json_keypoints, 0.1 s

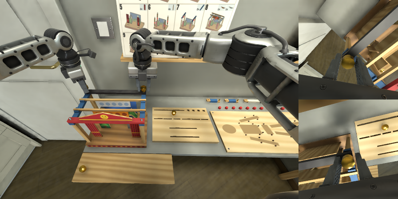R 517 -32 243, 0 0 -100, -13 -99 0, 32. L 554 236 243, 0 0 -100, -91 -41 0, 32. Base. Head -7 47. Camera 119 -10 596, 68 -8 -73, -12 -99 0
{"right": {"points": [517.1, -32.5, 363.0, 520.8, -6.5, 243.1, 514.1, -57.9, 242.9]}, "left": {"points": [553.4, 235.5, 363.3, 530.2, 225.0, 243.2, 577.4, 246.4, 243.4]}, "base": [0.0, 0.0, 0.000], "head": [-0.121, 0.821]}

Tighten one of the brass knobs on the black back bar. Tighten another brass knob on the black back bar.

{"right": {"points": [517.3, -32.7, 362.8, 509.0, -7.8, 242.9, 526.0, -56.8, 242.8]}, "left": {"points": [553.6, 235.3, 363.3, 537.4, 215.6, 243.2, 570.2, 255.8, 243.4]}, "base": [-0.1, 0.0, 0.000]}
